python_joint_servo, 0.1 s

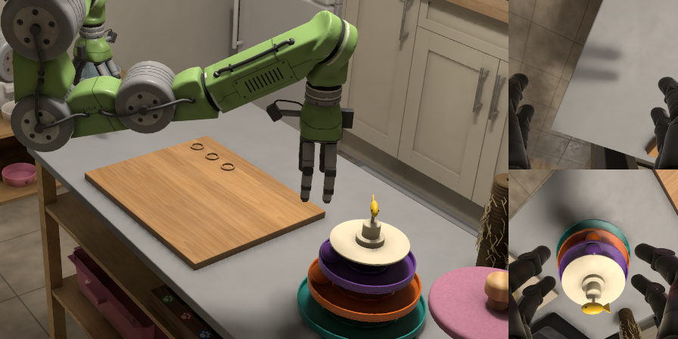R joints 50 -2 94 27 105 165 15, 372 -539 270, 0 0 -100, 76 65 0, 85, tips 19 -51 146, 18 50 146, -18 50 146, -18 -51 147. L joints 10 9 43 57 126 140 -143, 556 284 110, 0 0 -100, 20 -98 0, 126, tips 18 74 147, 18 -74 147, -18 -74 147, -18 74 147. Torso joints 731. Base. Camera -675 -1271 982, 67 56 -48, 66 -75 5
right.servo_j([0.869, -0.038, 1.633, 0.473, 1.833, 2.880, 0.254])
right.gripper.move(0.085)
right.move_thumb(0.019, -0.051, 0.146)
right.move_index(0.018, 0.050, 0.146)
right.move_middle(-0.018, 0.050, 0.146)
right.move_ring(-0.018, -0.051, 0.147)
left.servo_j([0.182, 0.158, 0.753, 0.993, 2.195, 2.450, -2.501])
left.gripper.move(0.126)
left.move_thumb(0.018, 0.074, 0.147)
left.move_index(0.018, -0.074, 0.147)
left.move_middle(-0.018, -0.074, 0.147)
left.move_ring(-0.018, 0.074, 0.147)
torso.move(0.731)
base.move(0.000, 0.000, 0.000)

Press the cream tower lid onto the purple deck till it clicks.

right.servo_j([0.870, -0.036, 1.631, 0.471, 1.833, 2.880, 0.254])
right.move_thumb(0.018, -0.050, 0.147)
right.move_ring(-0.018, -0.051, 0.146)
